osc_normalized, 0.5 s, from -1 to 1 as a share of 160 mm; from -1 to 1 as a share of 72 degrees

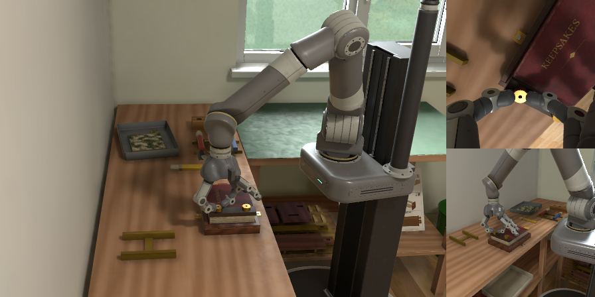R 496 99 77, 0 0 -100, -95 -32 0, 16, tips 0 -21 158, 30 126 156, 0 18 160, -30 126 155. Base. Camera 918 1412 913, -28 -86 -42, -95 30 3

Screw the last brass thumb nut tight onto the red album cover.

[-0.002, -0.001, -0.003, 0.000, 0.000, 0.136, 0.59, 0.000, -0.117, 0.039, 0.000, 0.000, 0.000, 0.000, 0.159, 0.048, 0.000, 0.000, 0.000, 0.000, 0.000, 0.000]
